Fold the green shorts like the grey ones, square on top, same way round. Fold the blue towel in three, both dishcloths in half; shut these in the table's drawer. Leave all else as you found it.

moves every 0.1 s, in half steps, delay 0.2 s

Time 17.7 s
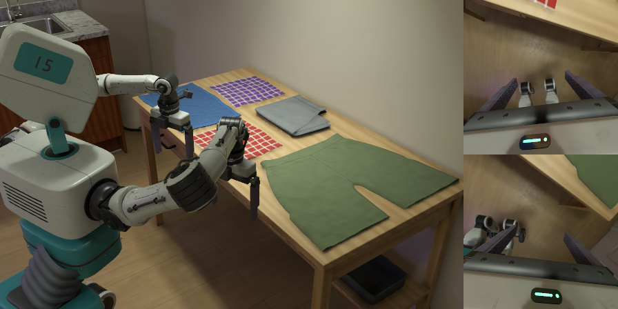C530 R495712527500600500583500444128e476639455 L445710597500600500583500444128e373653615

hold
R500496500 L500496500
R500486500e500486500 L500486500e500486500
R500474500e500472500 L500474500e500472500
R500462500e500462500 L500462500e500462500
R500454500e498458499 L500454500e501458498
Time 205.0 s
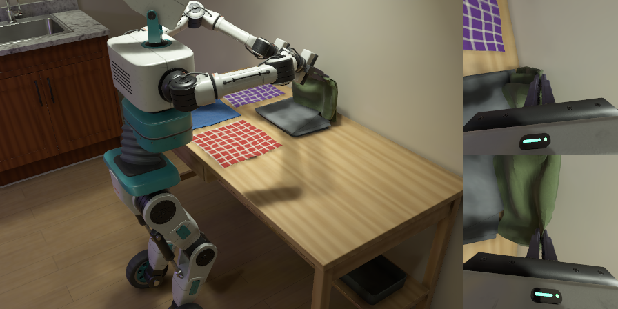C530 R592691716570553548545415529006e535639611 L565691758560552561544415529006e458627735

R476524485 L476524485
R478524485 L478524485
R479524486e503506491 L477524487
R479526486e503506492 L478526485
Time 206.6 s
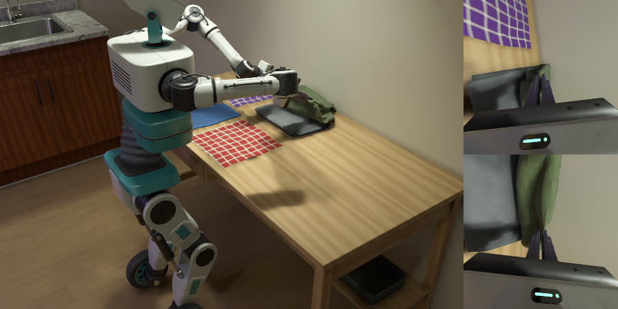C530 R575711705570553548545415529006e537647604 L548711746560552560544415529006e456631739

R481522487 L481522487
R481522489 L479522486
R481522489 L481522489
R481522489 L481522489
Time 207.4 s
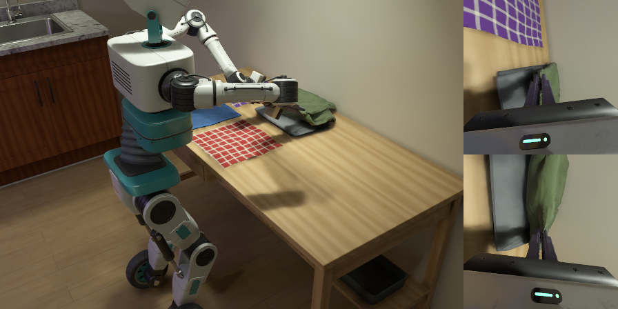C530 R567721699570553548545415529006e537653601 L540721741560552561544415529006e457636739

R484516490 L485516488
R484516492 L483516489
R484516490 L483516489e503504497
R484516490 L486516491e503504497
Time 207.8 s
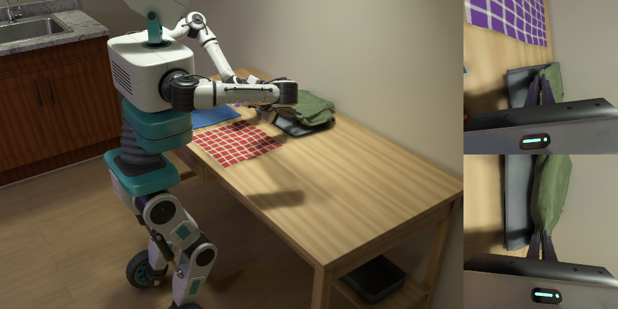C530 R563725697570553548544415529006e537655601 L536725738560552561544415529006e458639739

R489510494 L492510493e503506497
hold
hold
hold
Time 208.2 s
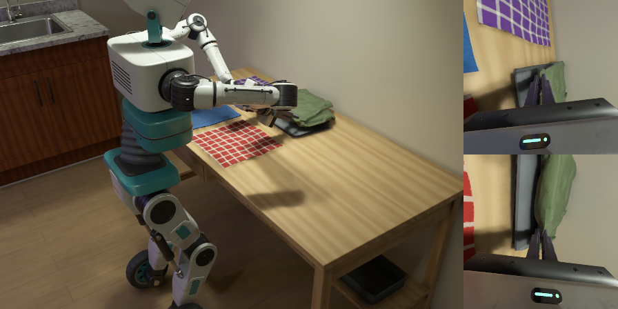C530 R561727696570553548544415529006e537657601 L534727737560552561544415528006e458640738

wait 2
R497502497 L495504496
R492506493 L489508494
R488510491 L486510493
R488510491 L488508493
R488508493 L488508493
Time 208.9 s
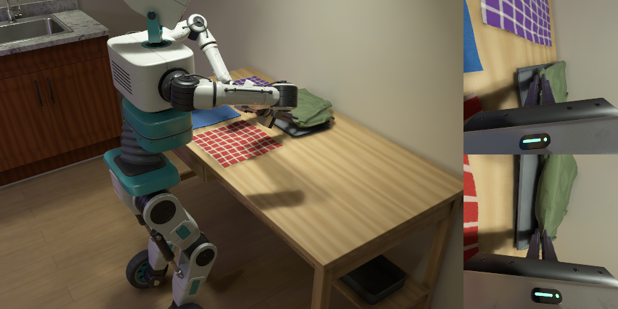C530 R560728695570553548545415529006e537657601 L532728736560552561544415529006e458641738

R488508493 L488508491
R488508491 L488508491
R488508491 L488508493
R493506495 L491506495
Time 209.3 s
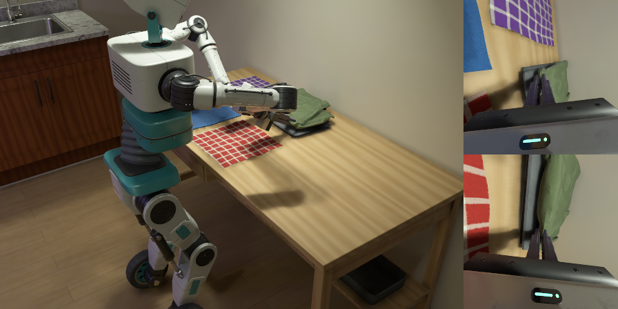C530 R557730693570553548544415529006e537659600 L530730735561552561544415528006e458642738

hold
hold
R498502499
hold
R500500500500500500504 L500502500497500501504
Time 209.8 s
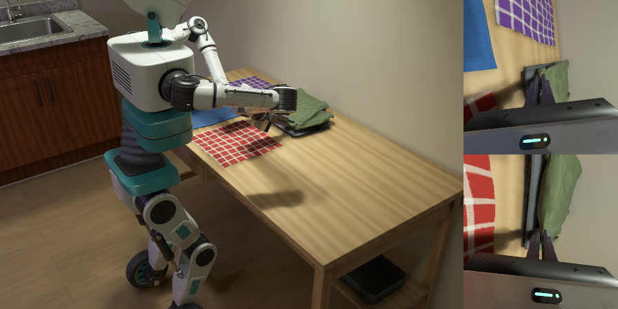C530 R556730692570553548544415529006e537660600 L529731734560552561544415528006e459643738

R502498501 L502498501
R502496501500500500514 L503494503500500500514
R504492501 L503492503
R503492503499500502511 L503492503500500500525
R505492504 L504494501
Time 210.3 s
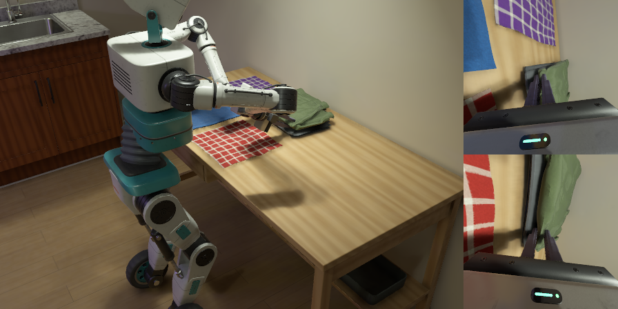C530 R556730693570552548544415528020e537660600 L529730734560552560544415529006e458642738

R502494501 L502496501
R495494496 L495494496
R486494491 L486492491
R484492490 L483492489
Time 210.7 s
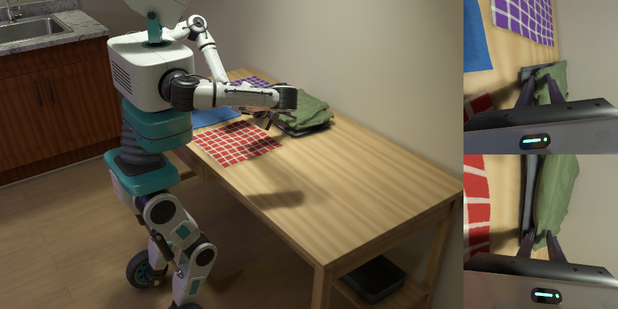C530 R557729693570553548545415529031e537659599 L530729735560552560544415529031e458641739

R483494489 L483494489
R483494489 L483494489
R483494489 L484494490e501492496
R484494490e500494500 L484494490e503492492
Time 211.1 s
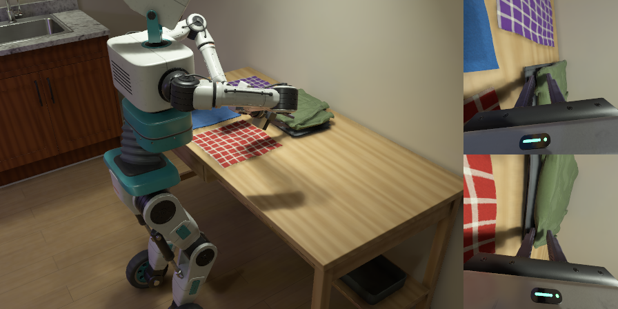C530 R554727691570553548545415529031e537658598 L526727732560552560544415529031e458640739

R483494489e502490501 L483494488
R483494489 L483494489
R481496487 L481494487
R479488486 L479488486
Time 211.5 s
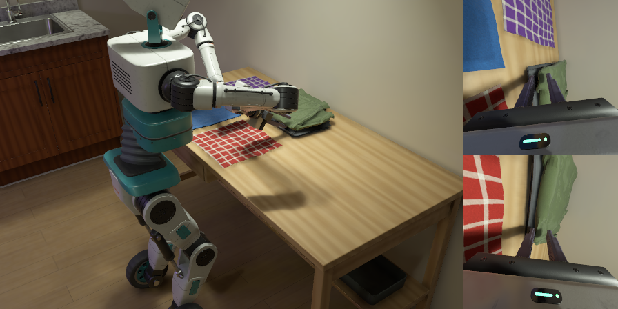C530 R550726688570553548545415529031e537657598 L523726730561552560544415529031e458639738

R476482485 L476482485
R476478485 L473478486
R474478484 L474480484
R474480484 L476480483
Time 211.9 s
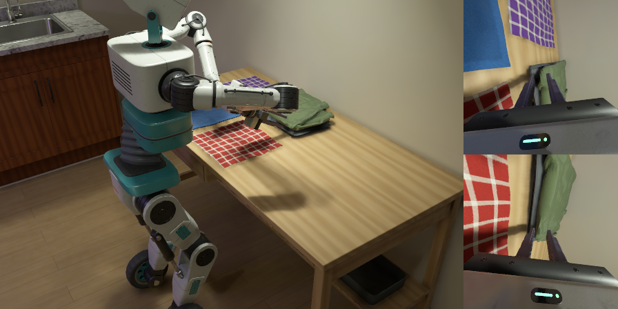C530 R545723685570553548545415529031e537657597 L518723727561552560544415529031e458637738

R478482485 L478480485
R488488491 L486488493
hold
hold
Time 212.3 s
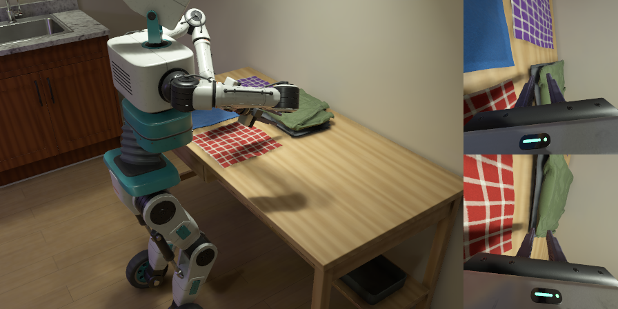C530 R540719682570553548545415529031e538656596 L513719723561552560544415529031e457635738

hold
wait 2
R498502499
R497502501
hold
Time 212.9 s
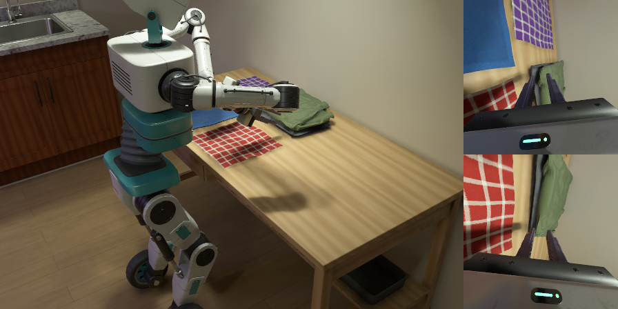C530 R539718682570553548545415529031e538656596 L512718723560552560544415529031e457635739

hold
R500496500500500500515 L498496499499502502511
R500472506495500509500 L492476504491506507500
R497446514488500517530e503444503 L485454507482508515522
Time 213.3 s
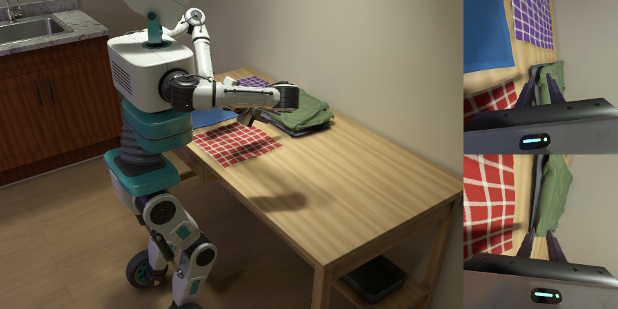C530 R539718682570553548545415529031e538656596 L512718723560552560545415529031e457635739

R492432516485502518500 L479442510477510517500
R493432514486502521540 L480440508476512519532
R495434515486500521523 L480442508476512519500
R496434518486500521517 L478442509477510517506e400450536
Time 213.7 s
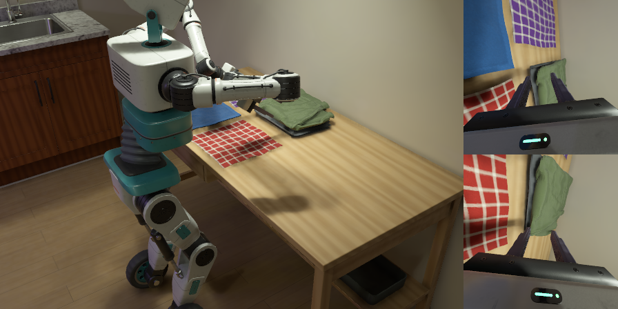C530 R538707684564565542554424535065e538647597 L508708725558566548555425537063e445624747

R497442526487502519500 L465450515480506520500
R503450539489500517513 L455460524484502522507
R507452545489500517500 L449466528485500524500
R507452545490500516513e485464541 L447466528485500524506
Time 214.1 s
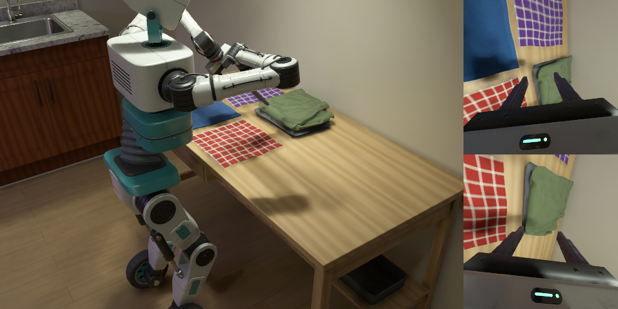C530 R537693689553577535565436542099e537637599 L502697727550580533567440544077e424613755

R505452544490500516500e484470545 L445466527485500524500
R506452543490500516513e482474544 L445466527484500526506
R508452543490500516500e479480552 L445464527486500527500
R508454543493500514500e477480551 L449466524487500525500
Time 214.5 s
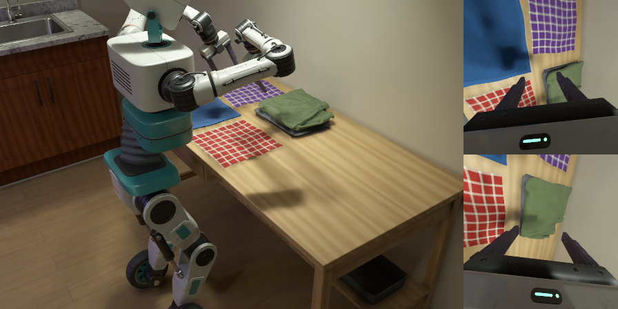C530 R539683699543586528572449547125e534630608 L490689733535591522576459550089e408611759

R504474525495500509500 L469480514491500514500
R502492507 L490494505
hold
hold
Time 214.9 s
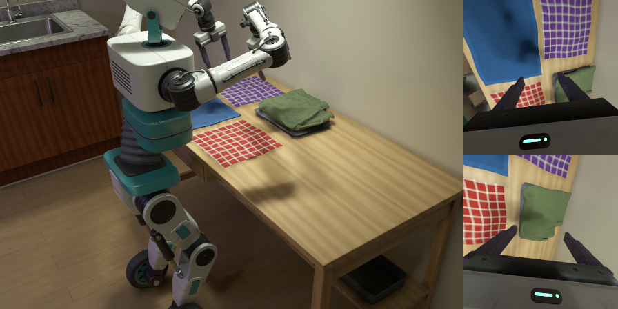C530 R539675706535591523576458550128e530626618 L482683737522596514581474553089e399612760

hold
hold
B496500500
B483500500
R498498499 B468500499
